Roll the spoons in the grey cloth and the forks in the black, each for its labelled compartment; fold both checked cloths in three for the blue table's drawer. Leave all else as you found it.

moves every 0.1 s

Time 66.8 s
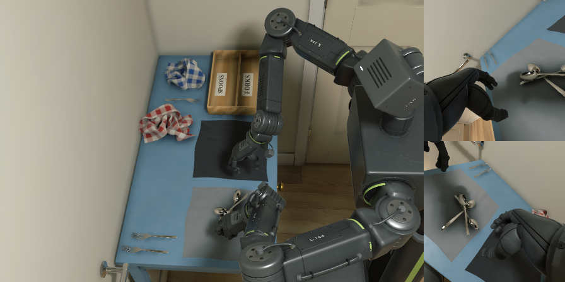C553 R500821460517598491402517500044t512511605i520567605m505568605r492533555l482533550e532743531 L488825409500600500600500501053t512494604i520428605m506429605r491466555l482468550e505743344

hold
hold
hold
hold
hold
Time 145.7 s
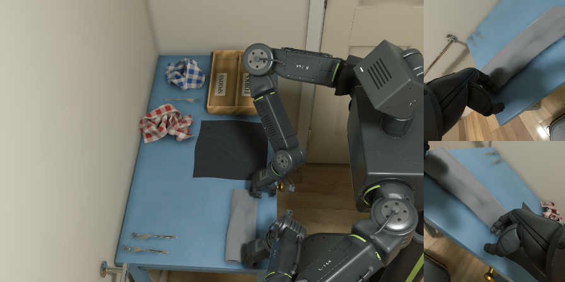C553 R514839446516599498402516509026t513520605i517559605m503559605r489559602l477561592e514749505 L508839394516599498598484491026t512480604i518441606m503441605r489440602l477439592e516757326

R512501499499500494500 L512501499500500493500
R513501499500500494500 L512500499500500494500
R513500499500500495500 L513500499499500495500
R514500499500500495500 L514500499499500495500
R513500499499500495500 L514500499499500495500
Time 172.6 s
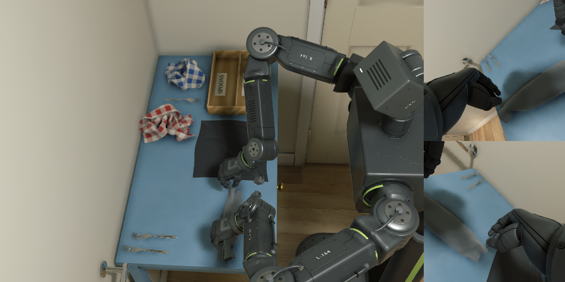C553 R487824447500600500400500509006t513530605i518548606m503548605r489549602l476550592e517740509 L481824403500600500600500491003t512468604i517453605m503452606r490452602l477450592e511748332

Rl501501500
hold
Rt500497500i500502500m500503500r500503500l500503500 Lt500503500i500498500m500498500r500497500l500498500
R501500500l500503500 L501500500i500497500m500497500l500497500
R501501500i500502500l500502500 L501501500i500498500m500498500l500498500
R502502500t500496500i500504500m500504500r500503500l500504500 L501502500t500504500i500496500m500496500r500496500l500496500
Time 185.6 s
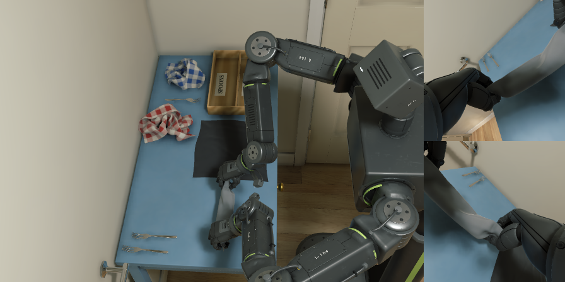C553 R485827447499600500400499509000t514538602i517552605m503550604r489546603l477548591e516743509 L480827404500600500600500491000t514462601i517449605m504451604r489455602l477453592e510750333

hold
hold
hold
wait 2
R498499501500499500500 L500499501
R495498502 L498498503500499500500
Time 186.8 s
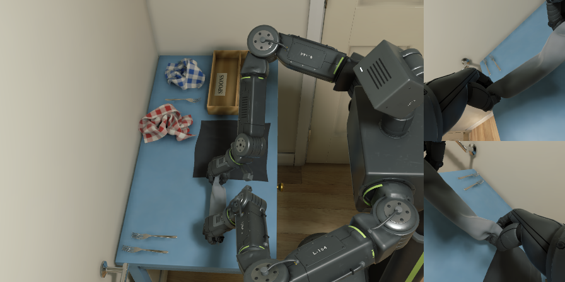C553 R477824450500600501400500503000t514538602i517552605m503550604r489546603l477548591e518740511 L475824408501600500600499497000t514462601i517449605m504451604r489455602l477453592e508749337

R468489512500493499500e503494503 L484489516500493500500e491494521
R465488513499493499500e505497508 L483488517500493500500e491493522
R463487514499492499500e504500507 L482487518500492500500e491493524
R461486515499492499500e503500504 L481487518500492499500e490489525
R461487515500492500500e500497499 L481487519500492499500e491485529
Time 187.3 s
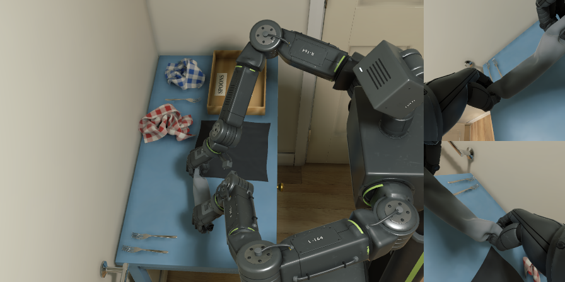C553 R462819456503600500400503492000t514538602i517552605m503550604r489546603l477548591e519738514 L468819415503600500600497508000t514462601i517449605m504451604r489455602l477453592e504746346

R460486515500492500500 L481487519501492499500e493485528
R461487515500492500500 L482487518501492499500e494484529
R462487514500492500500 L482487517500492499500e495486529
R464487513500493500500 L482487517500493500500e496488528
R468488512500494500500 L484488516500493500500
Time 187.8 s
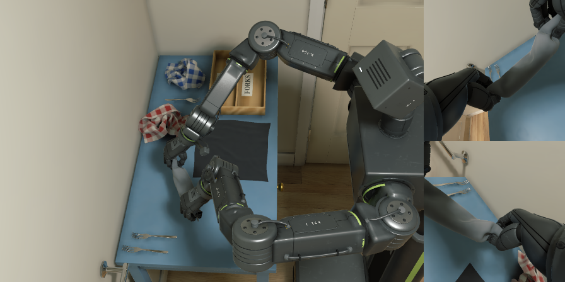C553 R445814462504600501402504481000t514538602i517552605m503549604r489546603l477548591e518736511 L459814423504600501598496519000t514462601i517449605m504451604r489455602l477453592e502740358

R471489511500494500500 L486490514500494500500
R475490509500495500500 L488491512500495500500
R479492508501495500500 L490492509500496500500e499495517
R485495506 L493494507500497500500e500493514
R490496504 L496495504e500492513
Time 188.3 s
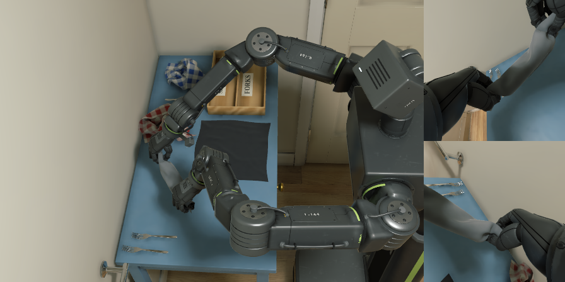C553 R435811466505600502404505474000t514538602i517552605m503549604r489546603l477548591e516740508 L454811427505600501597495525000t514462601i517449605m504451604r489455602l477453592e501738366

R496498502500499500500 L498498502500498500500e500497508
Le500498506
L501499500
R501499499500500501500
hold
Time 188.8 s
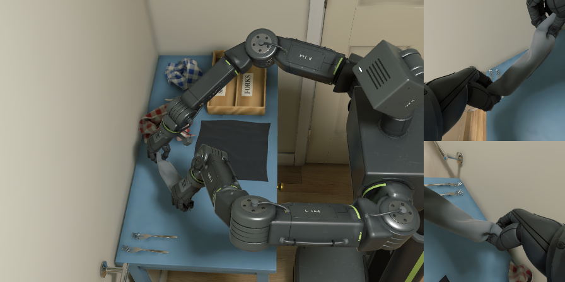C553 R434811466505600501404505474000t514538602i517552605m503549604r489546603l477548591e516741508 L454811428505600501596495527000t514462601i517449605m504451604r489455602l477453592e501736368

hold
hold
hold
hold
R502498499 L501499499
hold
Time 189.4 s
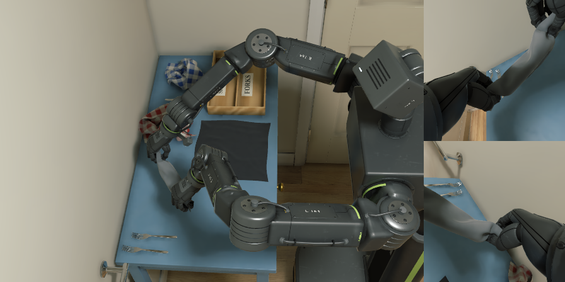C553 R434811466504600501404505474000t514538602i517552605m503549604r489546603l477548591e516740508 L454811428505600501596495527000t514462601i517449605m504451604r489455602l477453592e501736368

hold
L501499499
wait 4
B500500499
B500499497
B501499496
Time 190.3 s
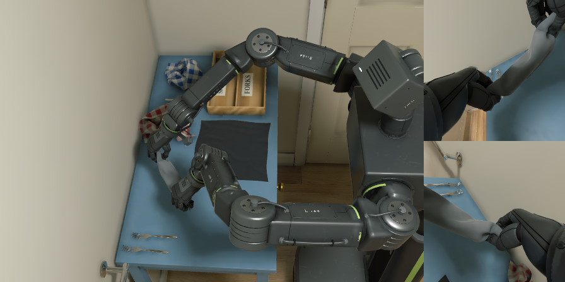C553 R434811467504600501404505474000t514538602i517552605m503549604r489546603l477548591e516740508 L454811428505600501596495526000t514462601i517449605m504451604r489455602l477453592e501736368

B501499496
B501498496
B501498495
B501498494
B501498493
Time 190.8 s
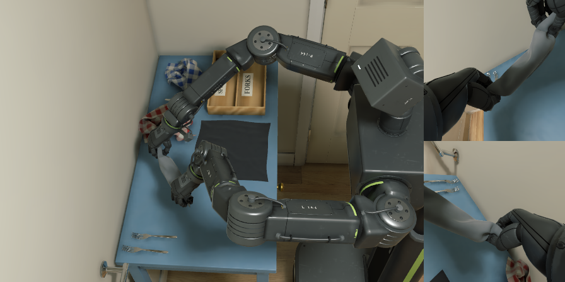C553 R435811471504600501403505476000t514538602i517552605m503549604r489546603l477548591e517740511 L454811432505600501597495525000t514462601i517449605m504451604r489455602l477453592e500736371

B501498493
B501498493
B501497492
B501497492
B501497491
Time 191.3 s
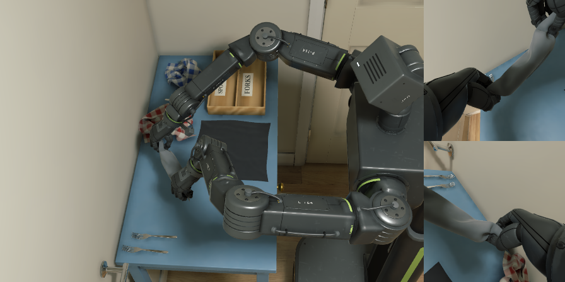C553 R436811476504600501402505478000t514538602i517552605m503549604r489546603l477548591e519740514 L453811437505600501597495522000t514462601i517449605m504451604r489455602l477453592e498736375

B501497491
Ri500489496 B502497491
B502497491
L501499499 B502497491
B501497491
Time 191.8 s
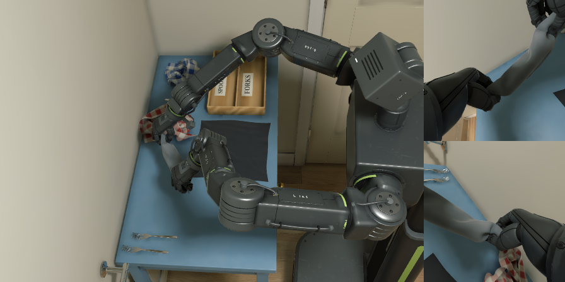C553 R437811483505600501402505482000t514538602i517552605m503549604r489546603l477548591e522740518 L453811444505600501598495519000t514462601i517449605m504451604r489455602l477453592e496736380

B501497491
B501497490
B502497491
B502497491
B501497492
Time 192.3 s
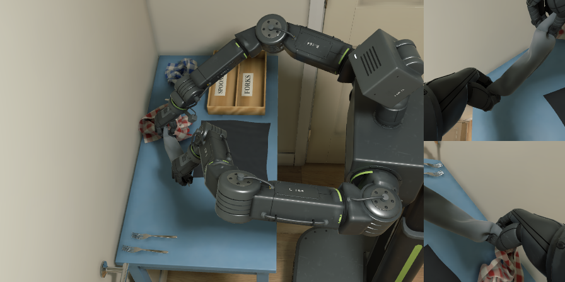C553 R438811490505600501401505485000t514538602i517552605m503549604r489546603l477548591e524740522 L454811450505600501599495516000t514462601i517449605m504451604r489455602l477453592e494736384

B501498492
B501498492
B501498493
B501497494
B501498494
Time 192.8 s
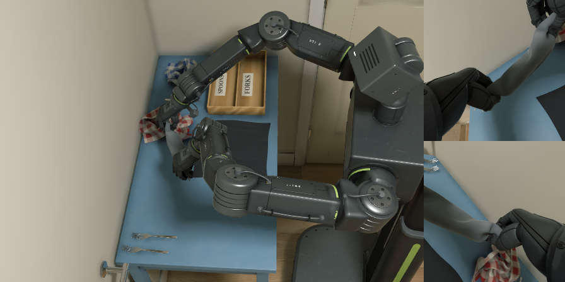C553 R440811496505600501401505487000t514538602i517552605m503549604r489546603l477548591e526740525 L454811455505600501599495513000t514462601i517449605m504451604r489455602l477453592e492736388

B501498494
B501499495
B501499496
B500499497
B500499498
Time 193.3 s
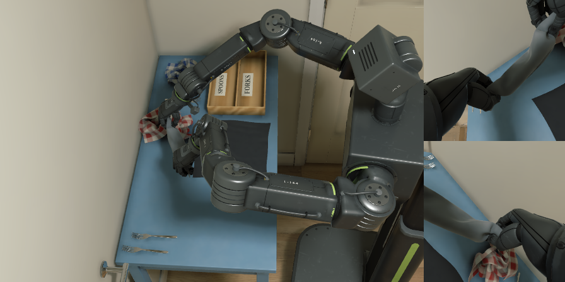C553 R441811499505600501401505489000t514538602i517552605m503549604r489546603l477548591e528740527 L454811458505600500599495512000t514462601i517449605m504451604r489455602l477453592e492736391

hold
B500500499
hold
hold
B500499498
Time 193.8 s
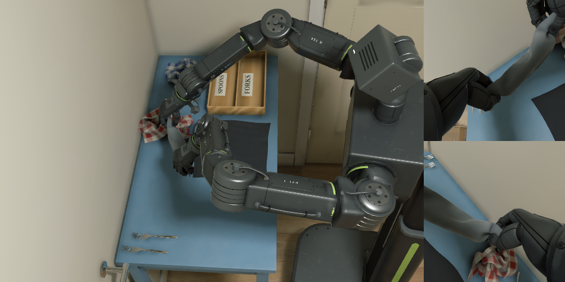C553 R441811499505600501401505489000t514538602i517552605m503549604r489546603l477548591e528740528 L454811458505600500599495511000t514462601i517449605m504451604r489455602l477453592e492736391

B501499497
B501499497
B501499496
B501498495
B501498495
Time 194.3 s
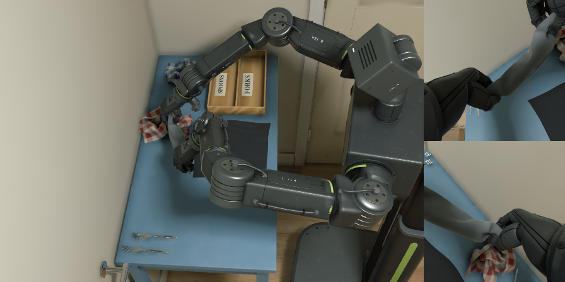C553 R442811502505600501401505491000t514538602i517552605m503549604r489546603l477548591e529740529 L454811461505600500599495510000t514462601i517449605m504451604r489455602l477453592e491736394

B501498494
B501498493
B501498493
B501497493
B501497492
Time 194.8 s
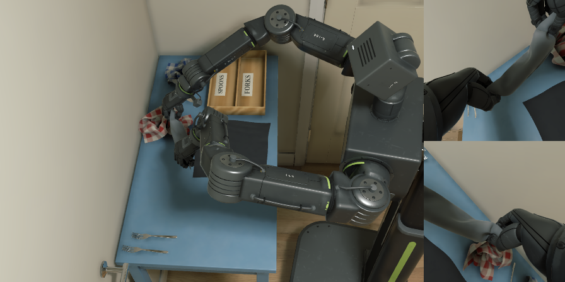C553 R443811507505600500400505493000t514538602i517552605m503549604r489546603l477548591e531740532 L455811466505600500600495507000t514462601i517449605m504451604r489455602l477453592e490736397

B501497491
B501497491
B502497491
B502497491
B501497491
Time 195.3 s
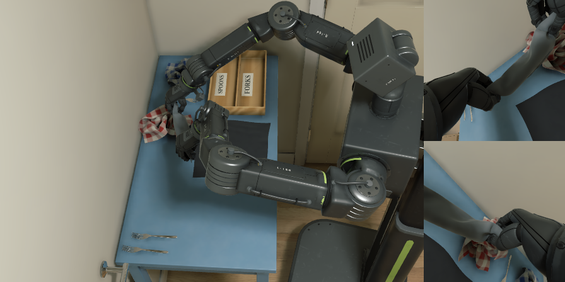C553 R445811514505600500400505496000t514538602i517552605m503549604r489546603l477548591e534740536 L456811472505600500600495504000t514462601i517449605m504451604r489455602l477453592e488736402

B501497491
B501497490
B502497490
B502497491
B502497492
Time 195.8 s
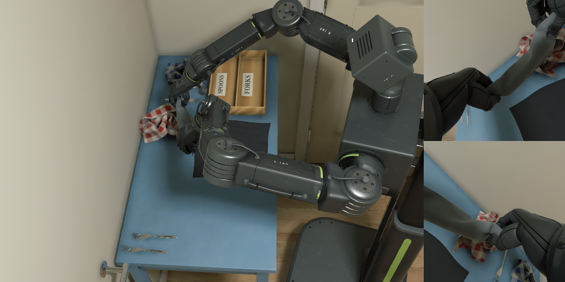C553 R448811521505600500400505500000t514538602i517552605m503549604r489546603l477548591e538740539 L457811478505600500600495501000t514462601i517449605m504451604r489455602l477453592e487736408

B501498492
B501498492
B501498492
B501497493
B501498493
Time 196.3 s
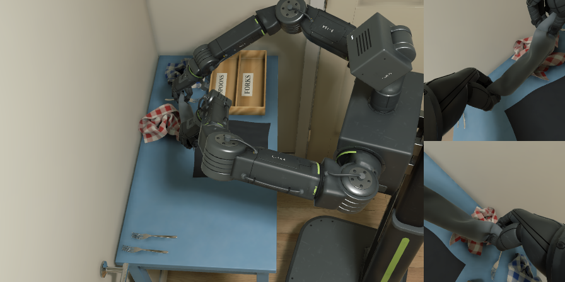C553 R450811526505600500400505502000t514538602i517552605m503549604r489546603l477548591e540740542 L458811483505600500600495498000t514462601i517449605m504451604r489455602l477453592e486736412

B501498494
B501498495
B501498496
B500499496
B500499497
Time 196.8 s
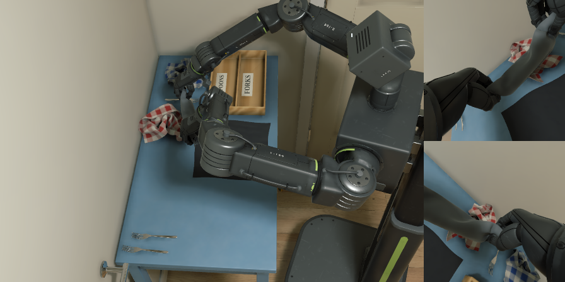C553 R452811529505600500400505504000t514538602i517552605m503549604r489546603l477548591e542740544 L459811487505600500600495496000t514462601i517449605m504451604r489455602l477453592e486736415

B500499498
hold
hold
B500500499
hold
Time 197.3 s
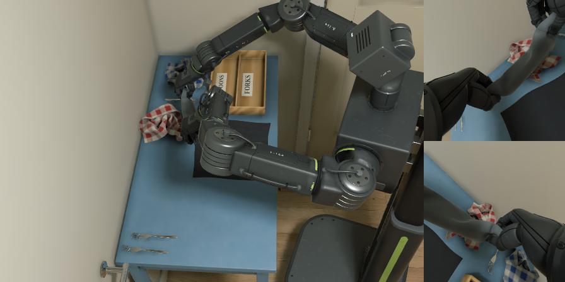C553 R452811530505600500400505504000t514538602i517552605m503549604r489546603l477548591e543740545 L459811487505600500600495496000t514462601i517449605m504451604r489455602l477453592e486736416

B501500498
B501499497
B501499496
B500499496
B500498495
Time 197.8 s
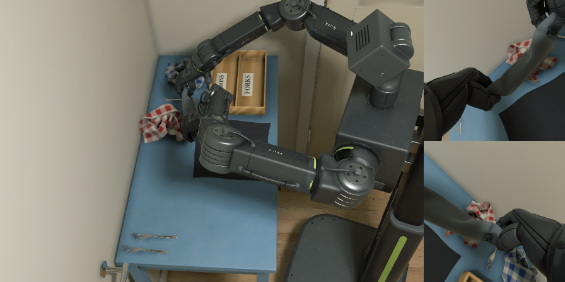C553 R453811532505600500400505506000t514538602i517552605m503549604r489546603l477548591e544740546 L460811490505600500600495495000t514462601i517449605m504451604r489455602l477453592e485736417

B501498495
B501498494
B501498493
B501497492
B502497492
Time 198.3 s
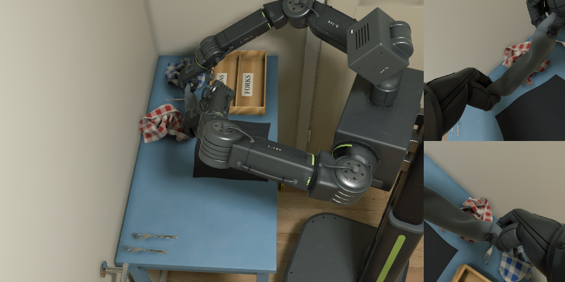C553 R455811537505600500400505508000t514538602i517552605m503549604r489546603l477548591e546740548 L461811494505600499600495492000t514462601i517449605m504451604r489455602l477453592e485736421

B501497492
B501498492
B501498491
B502497491
B502497491
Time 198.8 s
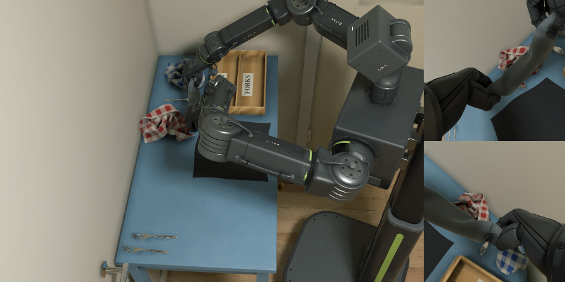C553 R458811543505600500401505511000t514538602i517552605m503549604r489546603l477548591e550740551 L463811500505600499599495489000t514462601i517449605m504451604r489455602l477453592e484736426

B502497491
B501497490
B501497491
B501497491
B502497491
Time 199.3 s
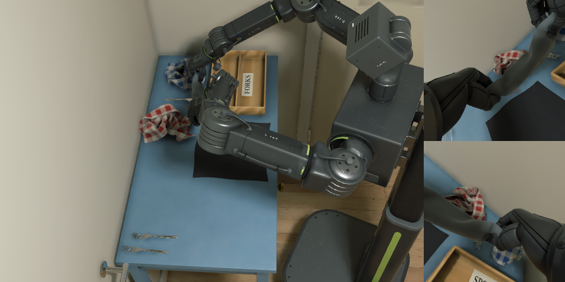C553 R462811549504600499401505514000t514538602i517552605m503549604r489546603l477548591e553740554 L465811506505600499599495486000t514462601i517449605m504451604r489455602l477453592e484736431

B501497491
B501497491
B501497492
Lm500504499 B502497492
B501498493
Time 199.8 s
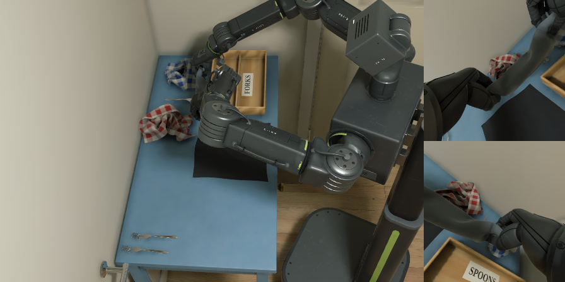C553 R465811555504600499402505517000t514538602i517552605m503549604r489546603l477548591e557740557 L467811511505600499598495483000t514462601i517449605m504451604r489455602l477453592e484736437

B501498493
Lt501488495i500511496m500504498 B501498494
B501498495
B501499496
Lm500505498 B501499496
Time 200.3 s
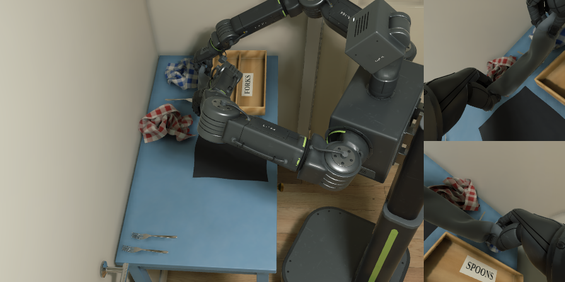C553 R467811558504600499402505519000t514538602i517552605m503549604r489546603l477548591e559740559 L468811515505600499598495481000t515462602i518449605m504451605r489455602l477453592e484736440

Ll500501500 B500499496
Lr500501500
B500499498
hold
hold
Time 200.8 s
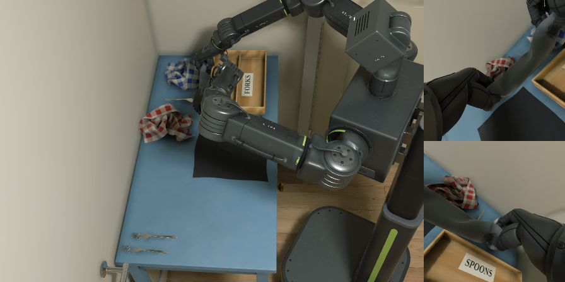C553 R469811559504600499402505520000t514538602i517552605m503549604r489546603l477548591e560740560 L469811516505600499598495480000t515462602i518449605m503451605r489455602l477454592e484736441

hold
B500500499
B501499497
B501499496
B501499496
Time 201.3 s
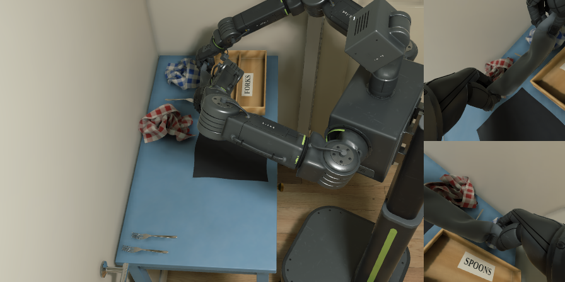C553 R469811561504600499402505521000t513538602i517552605m503549604r489546603l477548591e561740560 L469811517505600499598495480000t515462602i518449605m503451605r489455602l477454592e484736442

B500499496
B501498495
B501498494
B501498493
B501497493
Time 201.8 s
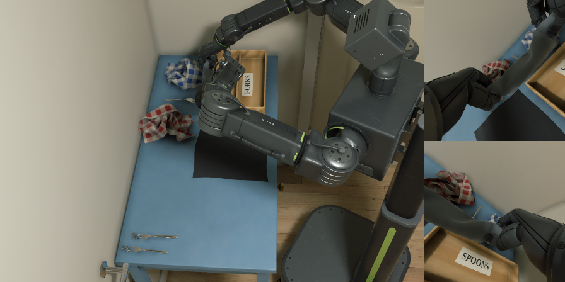C553 R472811564504600499403505523000t513538602i517552605m503549604r489546603l477548591e563740562 L471811521505600499597495478000t515462602i518449605m503451605r489455602l477454592e484736445

B501497492
B501497492
B501498491
B502497491
B502497491
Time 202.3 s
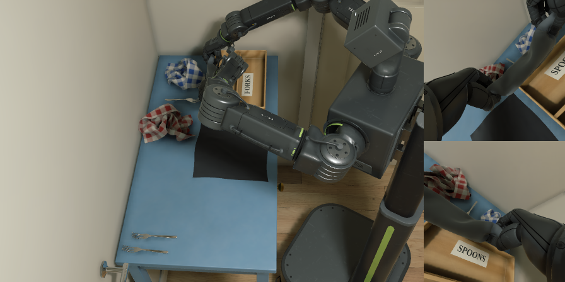C553 R476811570504600499403505526000t513538602i517552605m503549604r489546603l477548591e567740564 L473811526505600499597495475000t515462602i518449605m503451605r489455602l477454592e484736450

B502497491
B501497491
B501497490
B501497491
B502497491
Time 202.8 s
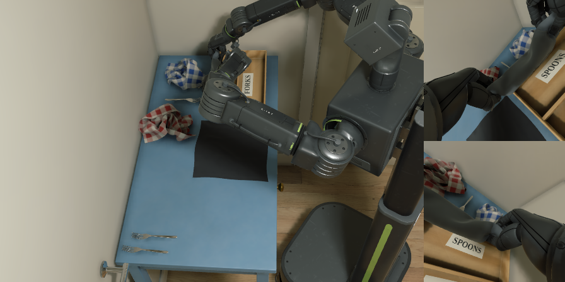C553 R480811575504600499404505529000t513538602i517552605m503549604r489546603l477548591e571740567 L476811532505600498596495472000t515462602i518449605m503451605r489455602l477454592e484736456

B502497491
B501497491
B501497492
B501497492
B501498492
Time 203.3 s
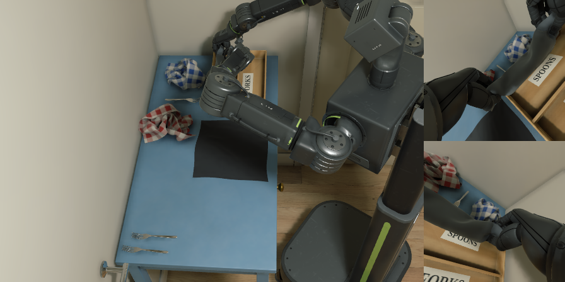C553 R484811580504600499405505532000t513538602i517552605m503550604r489546603l477548591e575740569 L479811537505600498595495469000t515462602i518449605m503451605r489455602l477454592e485736461

B501498493
B501498494
B501498495
B501499495
B501499496
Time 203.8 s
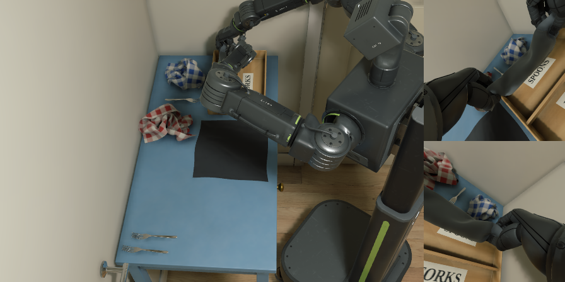C553 R487811584504600498406505534000t513538602i517552605m503550604r489546603l477548591e578740571 L481811541505600498594495467000t515462602i518449605m503451605r489455602l477454592e485736464

B500499497
B500499498
B500499498
hold
hold
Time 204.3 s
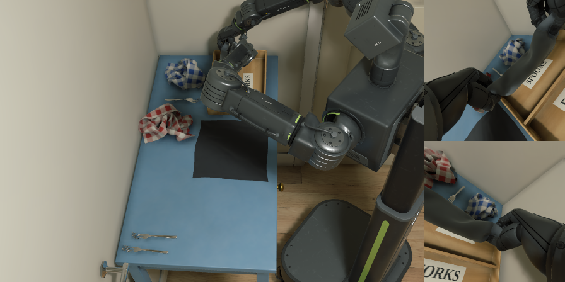C553 R488811585504600498406505534000t513538602i517552605m503550604r489546603l477548591e579740571 L482811542505600498594495466000t515462602i518449605m503451605r489455602l477454592e486736466

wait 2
R501499499
R500501501 L500502502
R499505505500501501500 L500505505500499501500
R497510509501502502500 L500510510501498501500
R495515514501503502500 L499514514501497502500
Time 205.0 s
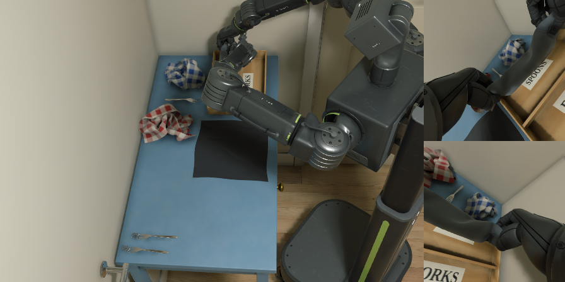C553 R487812586503600498406504535000t513538602i517552605m503550604r489546603l477548591e578742571 L482812543504600498594496467000t515462602i518449605m503451605r489455602l477454592e487737467

R494519516501503502500 L500519517501497502500
R494520516501503502500 L499520517501497502500
R495520513501502503500 L499521514
R497519510501502502500 L500519510
R498518504 L501518505501499501500
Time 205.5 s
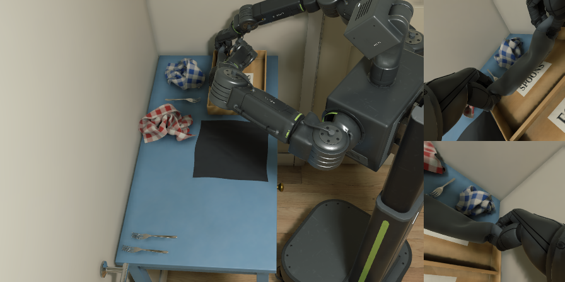C553 R485821593501600499408501538000t513538602i517552605m503550604r489546603l477548591e575750570 L481821550502600499595497470000t515462602i518449605m503451605r489455602l477454592e491745474

R500516501 L501517502
R501516499 L500516500
R502516499 L501516499e504510504
R502517499501500501500 L501516499e505510506
R501516498 L501516498
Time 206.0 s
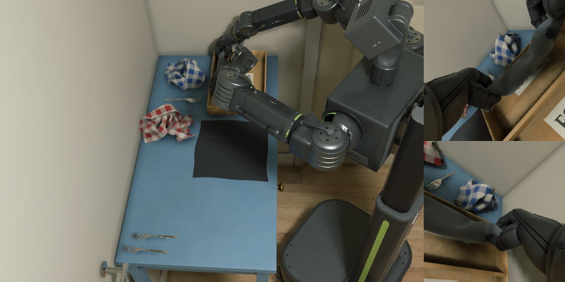C553 R485828594500600500408500539000t513538602i517552605m503550604r489546603l477548591e574755568 L481828551502600500596498471000t515462602i518449605m503451605r489455602l477454592e493750476

R501516498 L501516498
R501515498 L501515498e502516501
R502514498 L501514499e502519501
R502513498 L501514499e502519500
R502510498 L501511499
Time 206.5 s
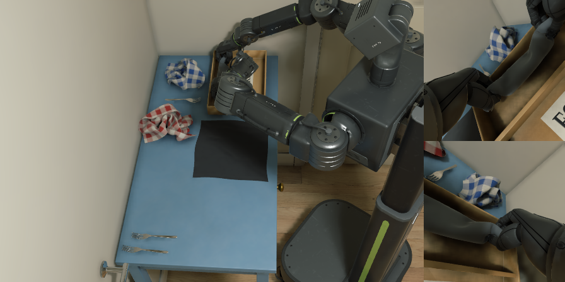C553 R485835594500600500408500539000t513538602i517552605m503550604r489546603l477548591e572759567 L481835551502600499596498471000t515462602i518449605m503451605r489455602l477454592e493756477

R502509498 L501510498
R501506498 L501506499
R501504498 L501504499
L501502499
hold
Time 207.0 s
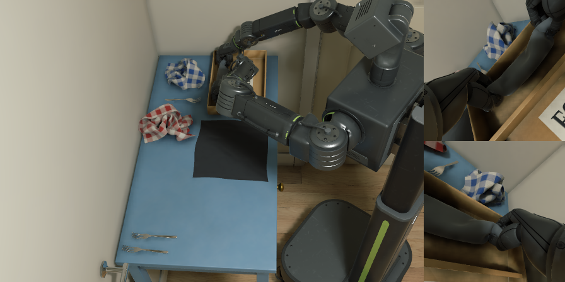C553 R485838593500600500408500539000t513538602i517552605m503550604r489546603l477548591e572762566 L481838551502600500596498471000t515462602i518449605m503451605r489455602l477454592e494758477

hold
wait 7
R501500499
Rt501511495i500490497m501496499 L500500499t500490496i499510497m500504499
R501501498t501506497i500492498m501497499r500501500l500501500 L500501499t499495498i499507498m500502499r500498500l500498500
R502501498t500496501i501497499m500501500r500504500l500504500 L500502499t498504501i499502499m500499500r500494500l500494500
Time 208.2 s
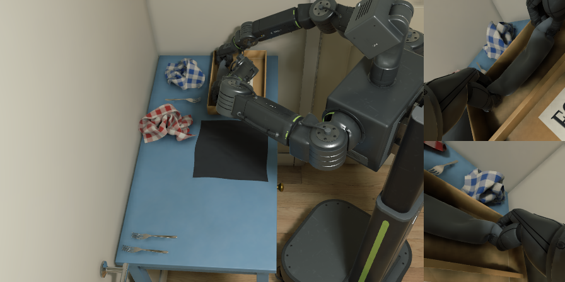C553 R485839594500600500408500539001t513537602i517551605m504550605r489546603l477548591e572762566 L481838551502600500596498471000t514462602i518449605m503451605r489455602l477454592e494759477

Rt499488502i501503500m500504500r500507499l500507500 Lt498513502i500497500m500495500r500493500l500491500
Rt499487502m500505500r500507500l500507500 Lt499514502i500495500m500494500r500493500l500492500
Rt500489502i500505501m500504501r500506500l500505500 Lt499512502r500494500l500494500
Rt500495501r500503500 Lt500505501i500498500
Ri500501500 Lt500501500l500499500
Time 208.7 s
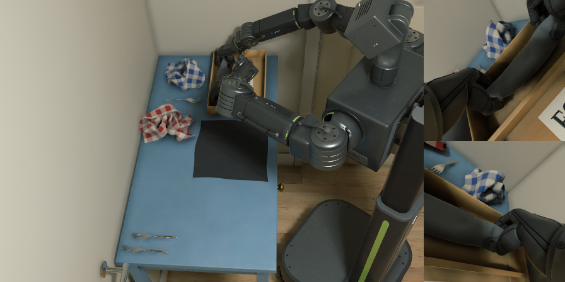C553 R485839594500600500408500539019t513524605i518555605m503555605r489555602l477556591e572762566 L481839551502600500596498471019t512477605i517445605m503446605r489446602l477443592e494759477

Rt500498500i500502500m500502500r500502500l500503500 Lt500502500i500498500m500497500r500497500l500498500
Ll500498500
Rm500502500r500502500 Lm501496501
hold
Rt500498500i500502500m500502500r500502500l500502500 Lt500502500i500497500m501495501r500497500l500497500
Rt500497500i500503500m500503500r500503500l500503500 Lt500502500m500495500
